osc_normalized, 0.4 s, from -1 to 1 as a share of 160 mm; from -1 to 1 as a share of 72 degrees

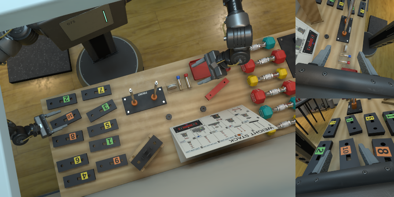R 401 -337 54, -4 91 -41, 100 5 -1, 72. L 526 342 288, -10 -63 -77, -99 15 0, 72. Base. Camera 703 11 1311, -16 8 -98, 42 91 0

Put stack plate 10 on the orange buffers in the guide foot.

[0.004, -0.010, -0.027, 0.000, 0.000, 0.000, -0.31, 0.000, 0.000, 0.000, 0.000, 0.000, 0.000, -0.31, 0.000, 0.000, 0.000]
